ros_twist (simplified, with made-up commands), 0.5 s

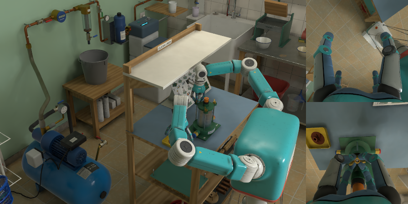R 522 -340 208, 4 0 -100, -83 -56 -3, 11, tips 0 -12 123, 13 0 123, 0 12 122, -12 0 123. L 417 179 312, 0 0 -100, 0 -100 0, 126, tips 0 73 123, 73 0 123, 0 -73 123, -73 0 123. Base. Camera -156 1532 1486, 39 -74 -55, -88 -47 0

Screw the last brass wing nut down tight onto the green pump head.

right_twist: {linear: {x: -0.001, y: 0.001, z: 0.000}, angular: {x: 0.03, y: 0.00, z: -0.78}}
right_gripper: {position: 0.000}
right_thumb: {thumb_x: 0.000, thumb_y: 0.000, thumb_z: 0.000}
right_index: {index_x: 0.000, index_y: 0.000, index_z: 0.000}
right_middle: {middle_x: 0.000, middle_y: 0.000, middle_z: 0.000}
right_ring: {ring_x: 0.000, ring_y: 0.000, ring_z: 0.000}
left_twist: {linear: {x: 0.000, y: 0.000, z: 0.000}, angular: {x: 0.00, y: 0.00, z: 0.00}}
left_gripper: {position: 0.126}
left_thumb: {thumb_x: 0.000, thumb_y: 0.000, thumb_z: 0.000}
left_index: {index_x: 0.000, index_y: 0.000, index_z: 0.000}
left_middle: {middle_x: 0.000, middle_y: 0.000, middle_z: 0.000}
left_ring: {ring_x: 0.000, ring_y: 0.000, ring_z: 0.000}
cmd_vel: {linear: {x: 0.000, y: 0.000}, angular: {z: 0.000}}
